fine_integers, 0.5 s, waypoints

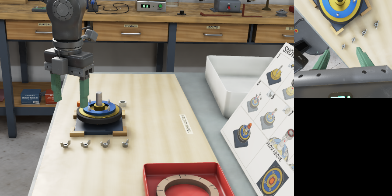R 466 -109 132, 1 1 -100, 87 -49 0, 68. Base. Camera 581 -1016 500, 7 93 -37, 100 -7 4
46610,-10905,13226,-27124,-15806,-113,6801,0,0,0

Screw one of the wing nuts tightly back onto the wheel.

45241,-13388,6194,-28023,-14159,34,1964,-4,22,-3
